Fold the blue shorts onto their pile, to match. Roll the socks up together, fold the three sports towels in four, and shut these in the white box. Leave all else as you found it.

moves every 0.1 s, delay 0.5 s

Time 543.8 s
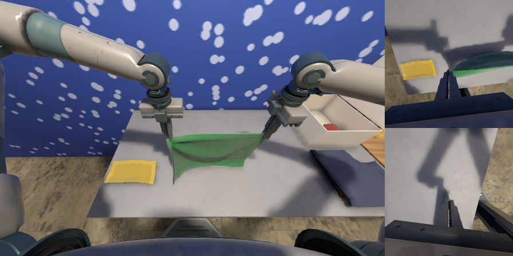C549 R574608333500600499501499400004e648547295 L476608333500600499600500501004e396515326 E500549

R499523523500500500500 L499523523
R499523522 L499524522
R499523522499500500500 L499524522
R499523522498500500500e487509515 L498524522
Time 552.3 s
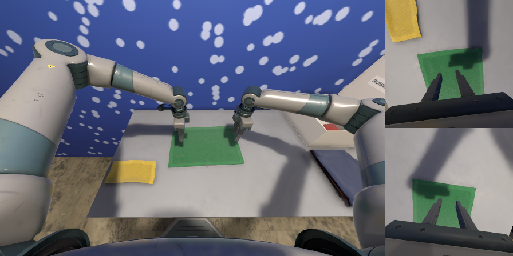C549 R561651364500600500502500400045e628569316 L484651363500600500498500600043e414542340 E500549

R498515501 L499516500
R499511499 L500511499
R500509500 L500509499
R500507499 L499506500
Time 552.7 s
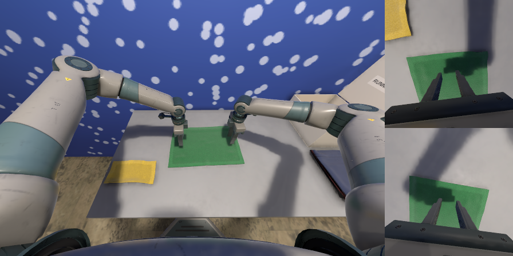C549 R558666369500600499505499400045e623575319 L482665365500600500495500600043e416551340 E500549

R499504499 L499504500
R499502499500500500497
R499502499500500500509
hold
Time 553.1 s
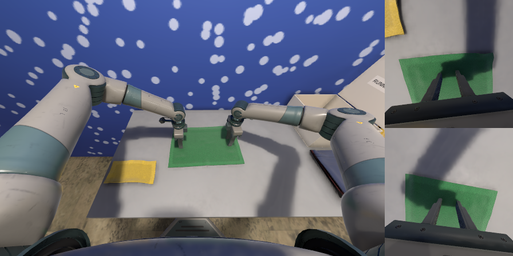C549 R558672369500600500505500400045e621578319 L482672365500600500495500600043e417555340 E500549

R500502498500500500490 L499502499500500500492
R500502498500500500490
R500502498499500500497
R500502499499500500504
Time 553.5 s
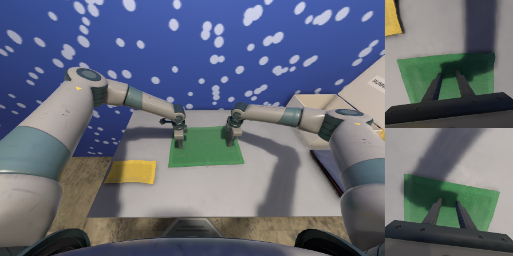C549 R558673370500600500505500400042e621579320 L482673366500600500495500600043e417556341 E500549

hold
hold
L499502499500500500503
R500502498500500500490 L499502499500500500493
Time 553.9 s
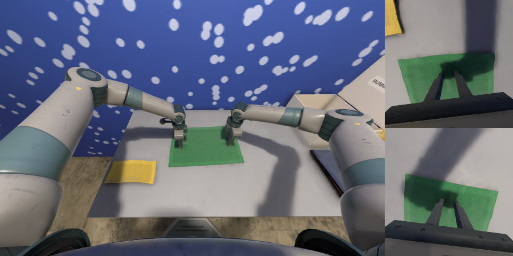C549 R558673370500600501505501400036e621579319 L482673366500600500495500600036e417556341 E500549

R500502498500500500490 L499502499500500500490
L499502498500500500490
R500502498500500499503 L499502498500500500503
hold
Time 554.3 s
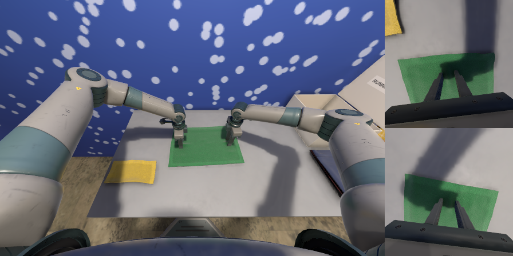C549 R558673370499600500505500400038e621579320 L482673366500600500495500600036e417556341 E500549

hold
hold
R500502498500500500490 L499502499500500500490
R500502498500500500490 L499502499500500500490
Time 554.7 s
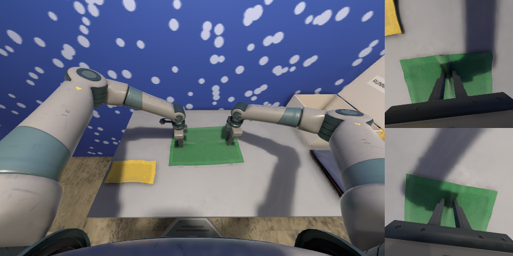C549 R558673370499600500505500400028e621579319 L482673366500600500495500600022e417556341 E500549

R500502498499500500497 L499502498500500500497
R500502499499500500504 L499502498499500500503
hold
hold
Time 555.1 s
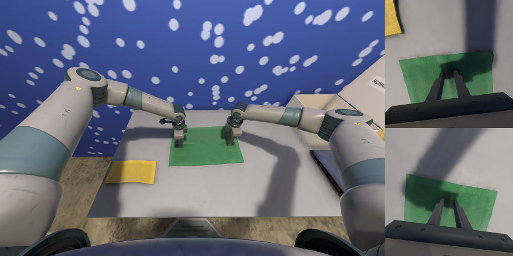C549 R558673370500600500505500400027e621579319 L482673366500600500495500600027e417556341 E500549

hold
R500502498500500500490 L499502498500499500492
R500502498500500500490
R500502498
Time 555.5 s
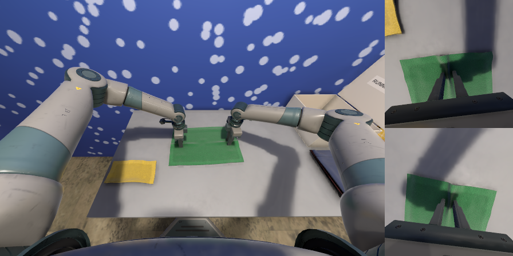C549 R558673370500600500505500400025e621579320 L482673366500600500495500600024e417556341 E500549

R500502498500500500503
R500502498500500500495 L499502499500500500493
R500502498500500500491
hold
hold
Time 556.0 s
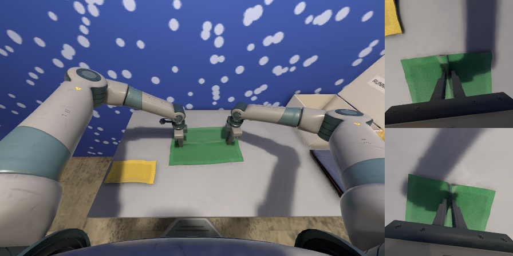C549 R558673370500600500505500400016e621579319 L482673366500600500494500600017e417556341 E500549

R500502498499500499497 L499502498500500500496
R500502498499500499497
hold
R500502499500500500500
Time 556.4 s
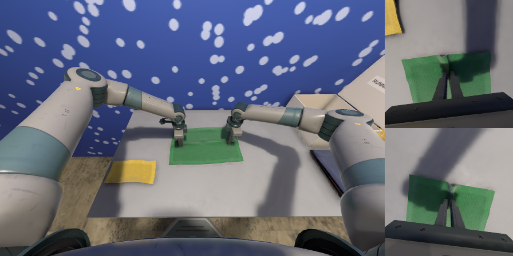C549 R558673370499600501505501400010e621579319 L482673366500600500494500600011e417556341 E500549

hold
hold
hold
hold
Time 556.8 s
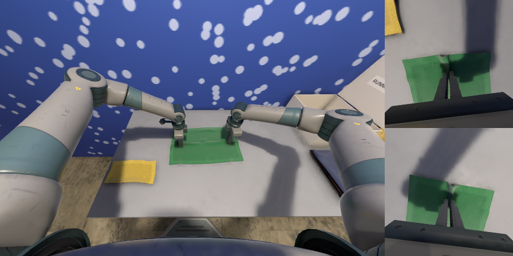C549 R558673370500600500505500400007e621579320 L482673366500600500494500600006e416556341 E500549

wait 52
R500497500 L499498500500501500500
R500492501500501500500 L499493501e503495501
R500487502500502500500 L499487503500502500500
R499482502500502500500 L500482503500502500500
R499479502500502500500 L500479503500503500500
R499477503500502500500 L499478504
R500477504500502500500e499486504 L499478506500502500500
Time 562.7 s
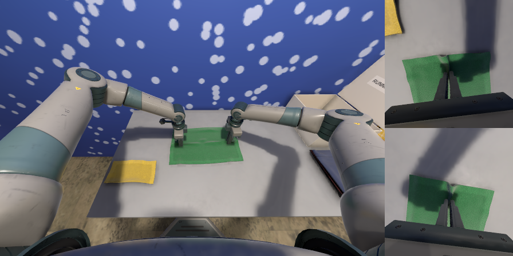C549 R558671370500600500505500400006e621578319 L482671366500600500495500600006e416556340 E500549

R499478505e498488504 L499478506
R500478506e497488505 L499478507
R499478506 L499477508
R500476507 L499477510
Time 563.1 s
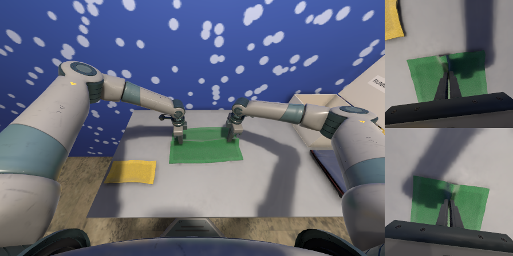C549 R558665371500600500502500400006e622575319 L482665368500600500498500600006e416551340 E500549

R499475509 L499476511
R500475510 L499475513e503489500
R500475512 L499475514
R500475512 L498476514
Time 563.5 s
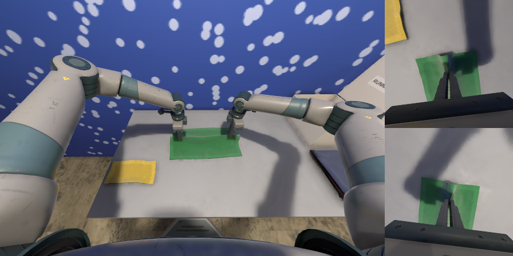C549 R558657374500600500501500400006e622570320 L482656371500600500499500600006e415546340 E500549

R500477511 L498477513
R500478512 L498478514
R500480511 L499480513
R500482511 L499483512
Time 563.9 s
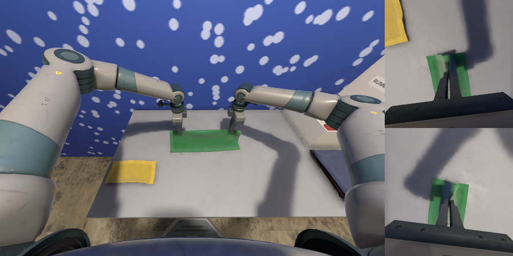C549 R558649377500600500501500400006e621566322 L482649375500600500499500600006e415542339 E500549

R500483511 L499484512
R500485510 L498485512
R500487509 L498486511
R499489508 L498489510e507497501
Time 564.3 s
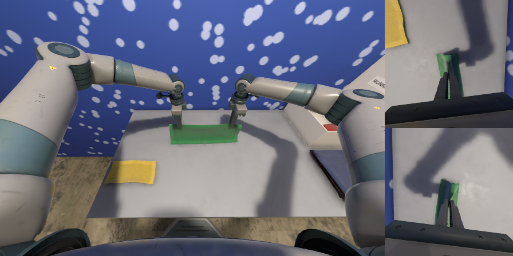C549 R558642382500600500501500400006e620563323 L481641381500600500499500600006e415539339 E500549

R500490507 L499491507
R500493504 L499494504
R500496502
hold
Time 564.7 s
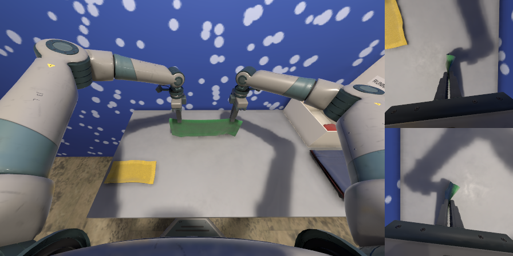C549 R558636386499600500501500400006e618560325 L481636386500600500499500600006e416538339 E500549

hold
hold
hold
hold
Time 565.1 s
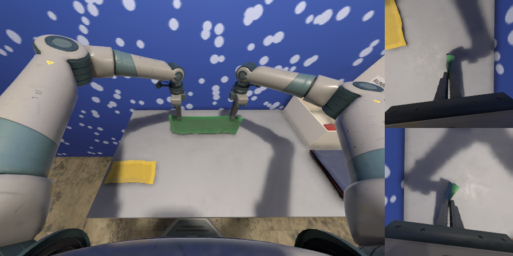C549 R558634388499600500501500400006e616559326 L481634388500600500499500600006e417536339 E500549

hold
hold
hold
hold
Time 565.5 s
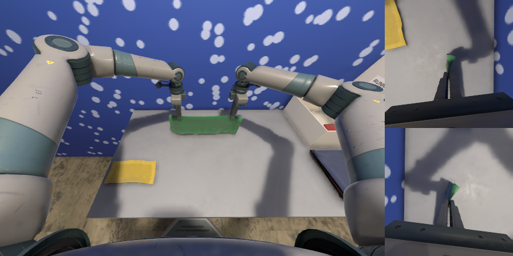C549 R558634388499600500501500400006e616559326 L481634388500600500499500600006e417536339 E500549

hold
hold
hold
hold
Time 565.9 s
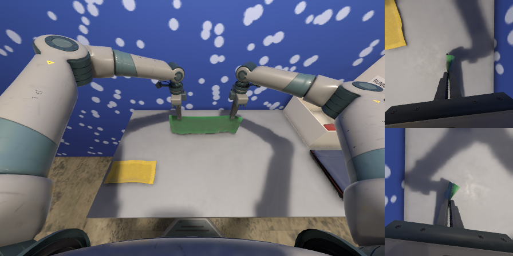C549 R558634388499600500501500400006e616559326 L481634388500600500499500600006e417536339 E500549

hold
hold
hold
hold
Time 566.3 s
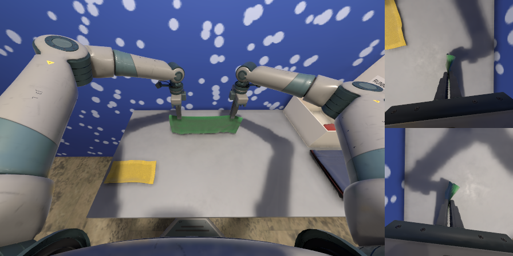C549 R558634388499600500501500400006e616559326 L481634388500600500499500600006e417536339 E500549

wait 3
R500502494501500500500 L499502495501500500500
R500505490502500500500 L500505490502500500500
R500509485503500500500 L500509485503500500500
R500510482504500500500e509503494 L500510482504500500500
R499511480504500500500 L499511481504500500500
R499511479504501500500 L499511480504500500500
R500511479505501500500 L499511479505500500500
R500510478506500500500 L500510477506500500490
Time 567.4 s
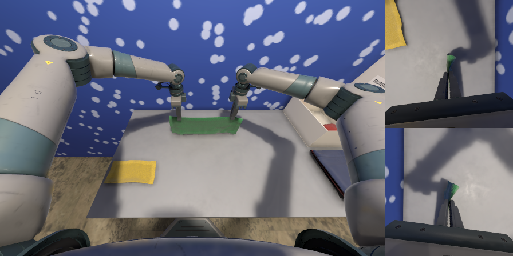C549 R558636386499600502501502400006e619560324 L481636385500600502499498600006e415536339 E500549

R500509477506500500500 L500509476506500500500
R500509475507500500500 L500508475507500500500e500496499
R500510475507500500500 L499509476508500501500e501495499
R500511475508500500500 L499511476508500501500e502498500
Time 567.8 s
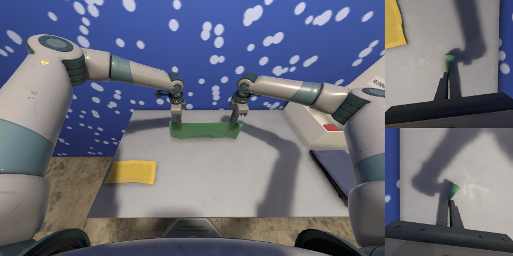C549 R558641379500600507501507400006e624562320 L481641378500600507499493600006e413536338 E500549

R499512477509500500500 L499513476509500500500
R500514477511500500500 L499515477510500500500e497514502
R499517477512500500500 L499517477512500500500e495528503
R500518477512500500500 L499519477513500500500e497533504
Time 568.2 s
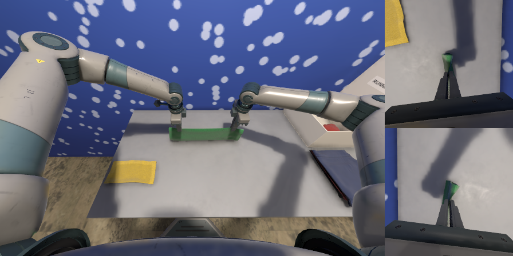C549 R559644371500599516501516401006e630564315 L481644370500599516499484599005e412533337 E500549

R499520478513500500500 L499520478514500500500
R500520479513500500500 L500520479514500500500
R499520479513500500500 L500519479513500500500
R500518480512500500500e503516491 L500518480512500500500e507541502
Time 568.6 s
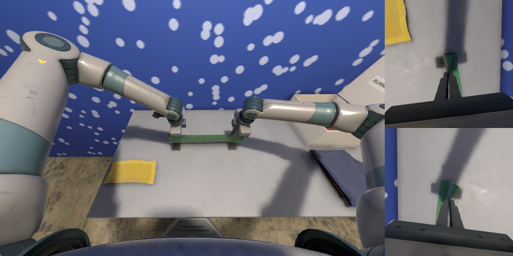C549 R559649363500596529501529404006e635569310 L481649362499596528499472596005e411537338 E500549

R500517479511500500500e504522486 L500517480512500500500e503548501
R499515479511500500500e504524485 L500517479511500500500e505548500
R499516478510500500500 L500515479511500500500e510543498
R499515479510500500500 L500515479510500500500e509543496
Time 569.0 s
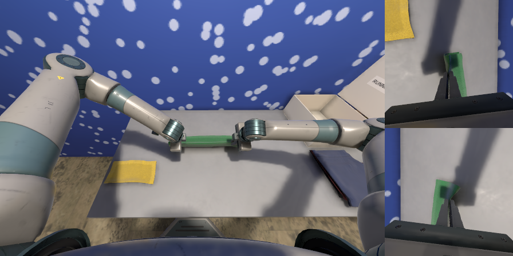C549 R558658354500589545500545411006e638577304 L481658354500589545499455589004e412549340 E500549

R500514480510500500500 L500514480510500500500e504547493
R499513481509500500500 L499513481509500500500e505543492
R499511484507500500500 L499511484508500500500e507534493
R499508487506500500500 L499509487506500500500e509522496
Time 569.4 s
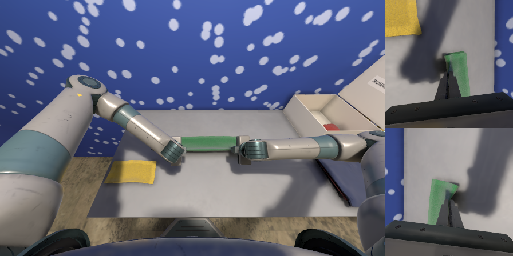C549 R559663348500583556500556417006e640585299 L481663348500583556499444583004e415565340 E500549

R500505492 L499506491504500501500e506514498
hold
hold
R499499499
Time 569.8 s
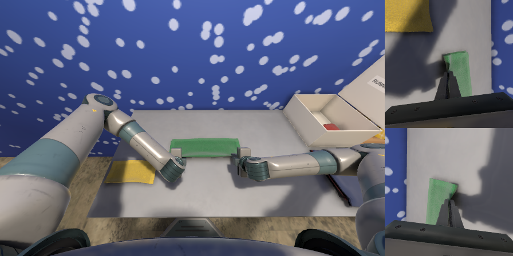C549 R559669341499576565500565424006e640593294 L481669341500576565499435576004e417580337 E500549

hold
R499499499500500500503 L499499500500500499510
R499498500 L499498501500500499504
R499496501500500500508 L499497502500500500511
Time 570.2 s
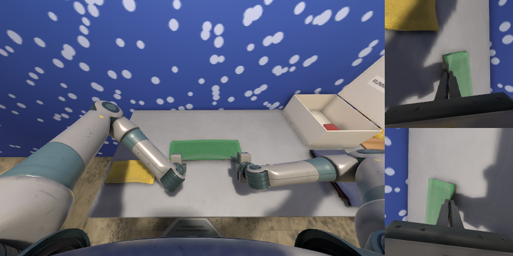C549 R559670340499575567500567425006e640595292 L481670339499574567500433574004e419584337 E500549

R499495502 L499496502
R500495503500500500508 L500496502500500500517
R500496503 L500496502
R499496502 L499496501
R499496497 L499495498
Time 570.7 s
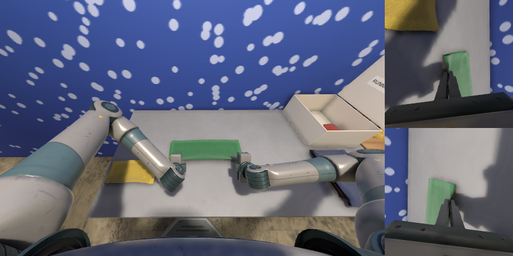C549 R559670340499575567500567425016e640595292 L481670340499575567500433575015e418584337 E500549

R499495492 L499495493
R500494486499500499500 L499494487499500500500
R500493482 L499494482
R499493483498500500500 L499493483498500500500
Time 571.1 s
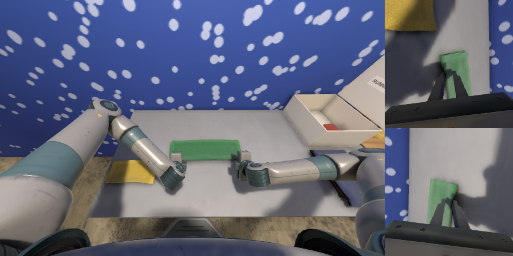C549 R559669341499575567500567425024e640594293 L481669341500575567500433575024e418582337 E500549

R499492486497500500504 L499492486497500500503
R499490493496500500500 L500489492496500500500e499489503
R499486498494500500503 L500487498494500500504e495481504
R499483502491500500500 L499483502491500500500e489472504
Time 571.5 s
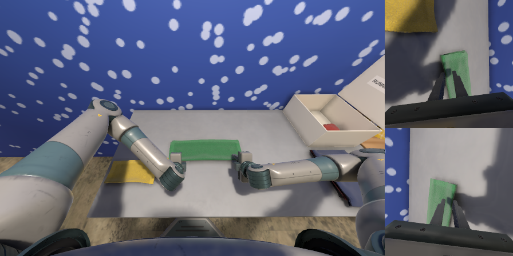C549 R559667337499575566500566425024e641594292 L481667337500575566500434575024e418583337 E500549

R499478504488500500503 L499479504488500500503e482464504
R499475506486500499500 L499476506486500500500
R499473507485500499504 L499474507485500500503
R499472507484500499500 L499472507484500500500
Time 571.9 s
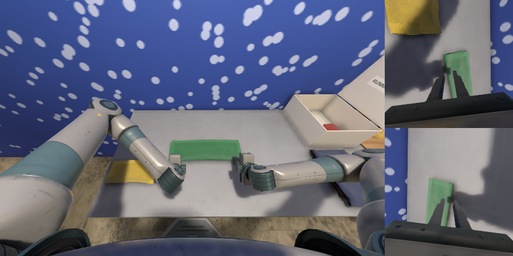C549 R559664334499578562500562422031e641592292 L481663334500578562500438578031e418580338 E500549

R499472507483500500503 L499472507483500499504
R499473507483500500500e497467515 L499473507484500499500
R499475506484500500503e496469514 L499475507485500499503
R499478504487500500500 L500478505487500500500
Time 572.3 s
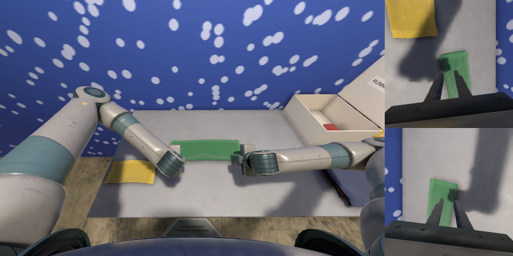C549 R559656336500587549501549413038e642582298 L481656336499587549500451587037e411567339 E500549

R499482503490500500500 L500482504490500500500
R499488501494500500500 L500488502494500500500
hold
hold
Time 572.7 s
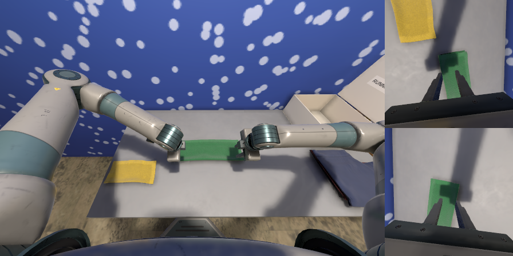C549 R559645340500596528501528404044e641570303 L481645339500596528500472596044e404553337 E500549

hold
R497501501500504500500 L494501497500496499500
R494503502499507501503 L488503496499492499500
R490504503499511501500 L482505494499489498500
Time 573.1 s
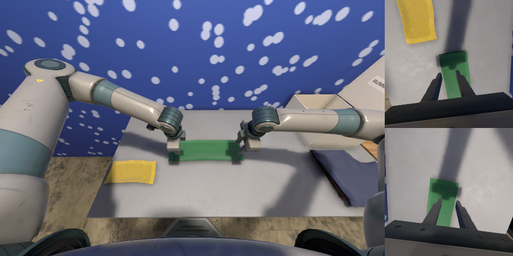C549 R559642340500598521501521402044e640566305 L481641340499598521500479598044e402548336 E500549

R488504503499513501504 L479505494499487498500e484503493
R487505504498515501500 L476506493499485498500e480505491
R487505505498516502500 L475505493498483499503
R485507505498518502500 L473507492498482498500
R484505506498519502503 L472505492498481498500
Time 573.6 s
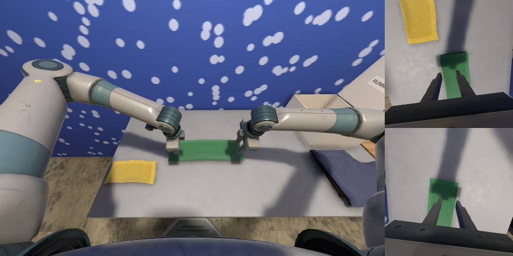C549 R558642341500598520495520402047e638567307 L479642339499598520494480598044e399549335 E500549

R483506506498520502500 L470506492498480498500
R483506506498521502500 L468507491498479498500
R483507506498522502500 L467507491498478498500
R482507507498522502503 L467507490497478498500
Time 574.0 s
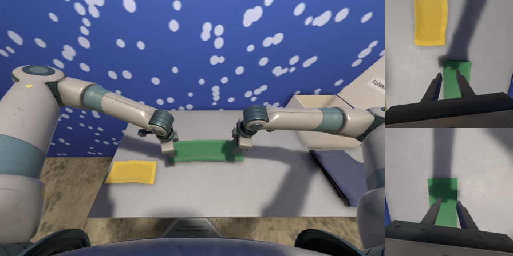C549 R553645343502598518476517404048e633570311 L471645337498598518475482595047e391552332 E500549

R481508507498522502500 L467508490497477498500
R481508507498522502500e480509513 L467508490497477498500e470506476
R482508507498523502500 L466508490498477498500e471505475
R482508507498523503503 L467508490498477498503
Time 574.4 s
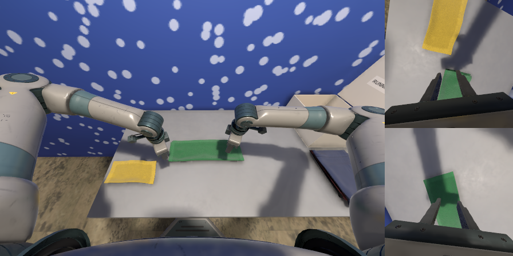C549 R547648346504599514449514415051e626574317 L459648334496599514448486584047e380555325 E500549

R482508507498522503500 L467509490498478498500
R483509506498522502500 L468509491498478498500
R483508507498521502500 L469509491498479498500
R483509506498520502500 L471509491498479498500
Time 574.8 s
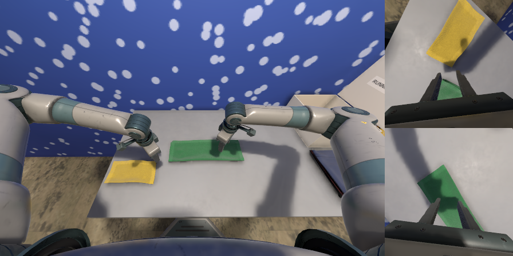C549 R541650348504599510430510429054e619577321 L448650331496599510428490569047e369558317 E500549

R484509506499519502500 L472509492498480498500
R485509506499518502504 L474509493498481498500
R486510505499517502500 L475509493498483498500
R488510505499516502500 L478509493498484498500
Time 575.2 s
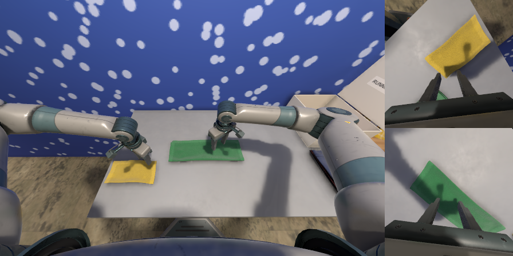C549 R535654351504600506413506452057e613582324 L436654328496600506412493546050e359560306 E500549

R489510504499514502500 L480509494499486499500e489500483
R490509504499513502503 L483510494499488499500
R492510503499510502500 L486510495499490499500
R494510502499508501500 L489510496499491499503
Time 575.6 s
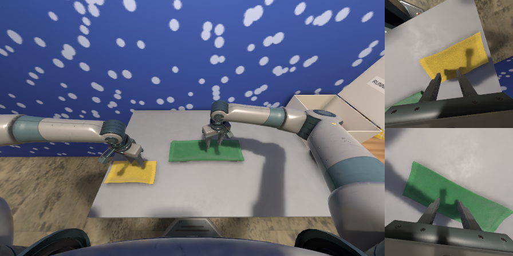C549 R529657354503600503404503474061e607586326 L426657326498600503403497523050e351562296 E500549

R496510501500506501500 L492510497500494500500
R498511500500504501500 L495510498500496500500
R499512500e497504500 L498511499
R500514499500501500500 L500513499
